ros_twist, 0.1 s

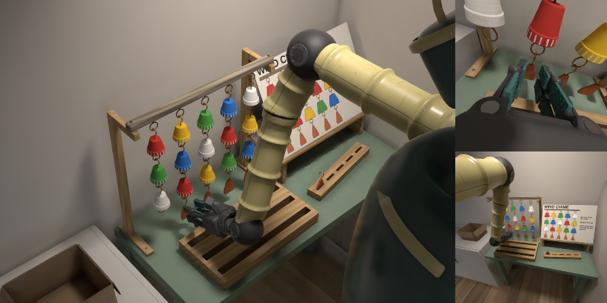R 767 69 100, 89 13 -43, 14 -99 -1, 26. Camera -308 685 1403, 63 -42 -66, -55 -83 1

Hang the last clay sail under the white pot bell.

twist: {linear: {x: -0.137, y: -0.136, z: 0.001}, angular: {x: 0.00, y: 0.00, z: 0.00}}
gripper: {position: 0.026}
